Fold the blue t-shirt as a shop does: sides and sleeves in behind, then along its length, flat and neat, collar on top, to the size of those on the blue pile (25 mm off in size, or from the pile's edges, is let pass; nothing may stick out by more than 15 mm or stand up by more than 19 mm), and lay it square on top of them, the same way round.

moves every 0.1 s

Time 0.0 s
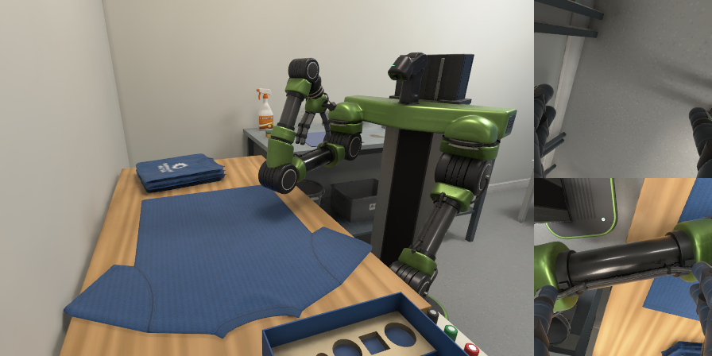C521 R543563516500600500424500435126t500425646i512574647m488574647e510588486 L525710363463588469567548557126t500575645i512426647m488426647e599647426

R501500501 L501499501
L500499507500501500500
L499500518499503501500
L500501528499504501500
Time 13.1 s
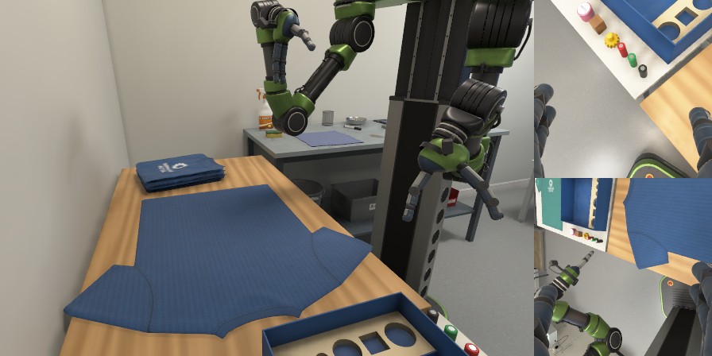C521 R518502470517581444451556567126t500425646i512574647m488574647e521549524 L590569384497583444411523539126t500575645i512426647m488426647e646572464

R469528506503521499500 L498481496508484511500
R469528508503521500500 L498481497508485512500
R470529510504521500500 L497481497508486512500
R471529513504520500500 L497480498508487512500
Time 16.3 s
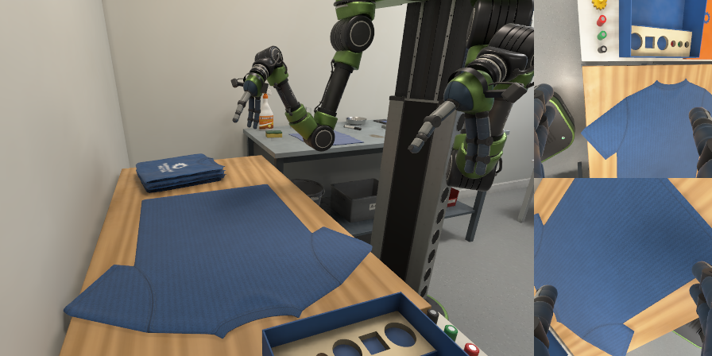C521 R482546501474594478529530591126t500425646i512574647m488574647e551568544 L583541383471593475409466478126t500575645i512426647m488426647e636568442

hold
R501499501 L501499501
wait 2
B502500496
B509500484
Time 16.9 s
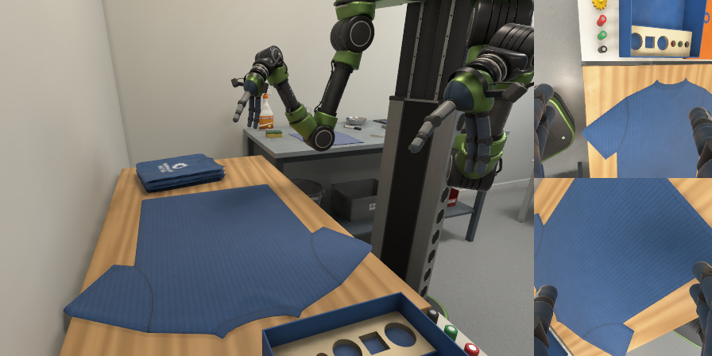C521 R482546501474594478530530591126t500425646i512574647m488574647e550568544 L583541383471593475409466478126t500575645i512426647m488426647e635568442

B518500467
B527499450
B533498439
B537497432
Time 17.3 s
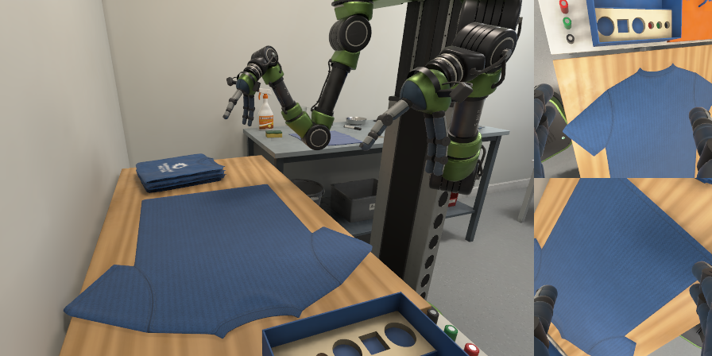C521 R473545514471594481541530586126t500425646i512574647m488574647e546568548 L558541384468592479407465490126t500575645i512426647m488426647e617568436

B538498430
B535498433
B530498443
B523498457
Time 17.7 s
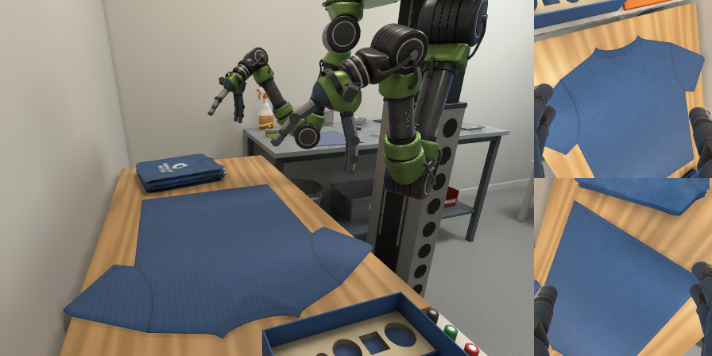C521 R462546533469594486555530578126t500425646i512574647m488574647e540568555 L523541390465593485406466506126t500575645i512426647m488426647e589568431

B514500474
hold
hold
hold
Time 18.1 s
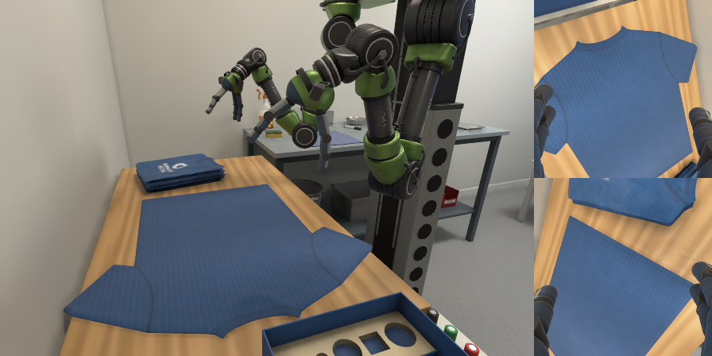C521 R460546540468594488560530574126t500425646i512574647m488574647e539568556 L512541395464593487407466512126t500575645i512426647m488426647e582568431

hold
hold
hold
hold
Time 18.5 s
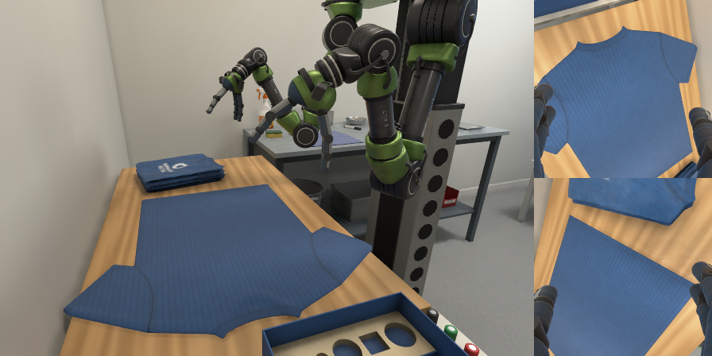C521 R460546540468594488560530574126t500425646i512574647m488574647e539568556 L512541394464593487407466512126t500575645i512426647m488426647e582568431

hold
hold
hold
hold
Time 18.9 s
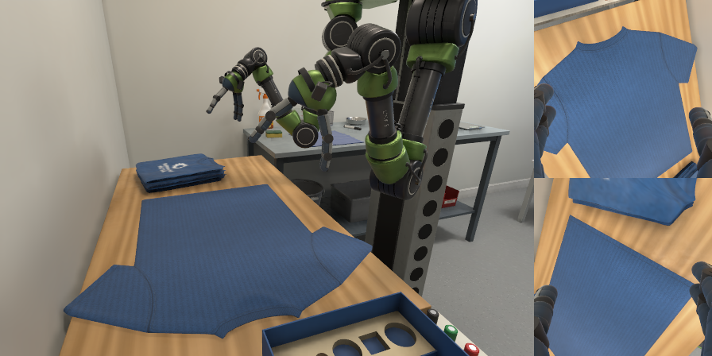C521 R460546540468594488560530574126t500425646i512574647m488574647e539568556 L512541394464593487407466512126t500575645i512426647m488426647e582568431

hold
R501503500t500506500i500494500m500494500 L501504502501499500500t500493500i500507500m500507500
R503506500499501499500t500512500i500488500m500488500 L502508505502499500500t500488500i500512500m500512500
R504510499t500511500i500489500m500489500 L503513507503498500500t500488500i500511500m500511500
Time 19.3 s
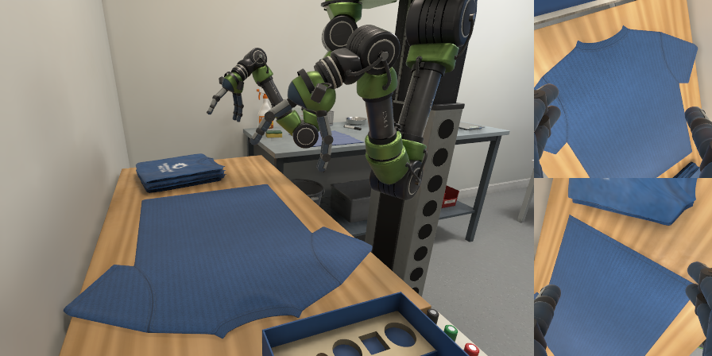C521 R460546540468594488560530574119t500431646i512567647m488567647e540569556 L512542395464593488407466511119t500569646i512433647m488433647e583568431

R504513499499502498500t500511499i500490499m500490499 L503516509503498499500t500489500i500511500m500511500
R504515498499502498500t500511500i500489500m500489500 L503520511504497499500t500489500i500511500m500511500
R505517498499502497500t500511500i500489500m500489500 L503522512504497498500t500489500i500511500m500511500
R506519498499502497500t500512500i500488500m500488500 L504525513505497498500t500489500i500511500m500511500
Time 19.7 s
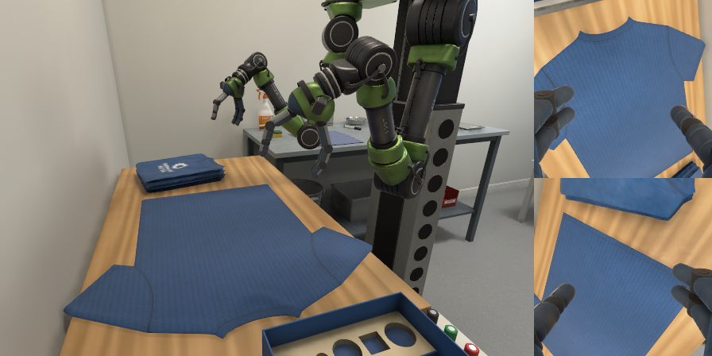C521 R461551540470595488562529573091t500445646i512554647m488553647e544570556 L513547398466593491406466508091t500555646i512447647m488447647e587570436

R507520498499503496500t500511500i500489500m500489500 L506526514505497498500t500489500i500511500m500511500
R508522498500503496500t500511500i500489500m500489500 L507528514505496497500t500489500i500511500m500511500
R508522498500503496500t500512500i500488500m500488500 L508529515504496497500t500489500i500511500m500511500
R509524498500503496500t500512500i500488500m500488500 L510530516504496497500t500489500i500512500m500512500
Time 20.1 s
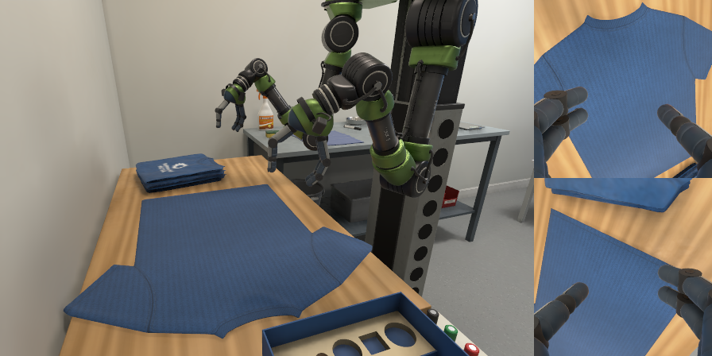C521 R463558539474596488566527571064t500459646i512540647m488540647e549571555 L514556402469595494405469502065t500541646i512459647m488459647e594572442

R509525499500503496500t500504500i500497500m500497500 L511531518504496497500i500507500m500507500
R511527499500503496500t500507499i500495499m500495499 L512532519505496496500t500493499i500505499m500505499
R512527499500503496500t500504500i500496500m500496500 L514533519505495496500t500497500i500503500m500503500
R513528499500503496500t500505500i500495500m500495500 L516534519504496496500t500495499i500504499m500504499
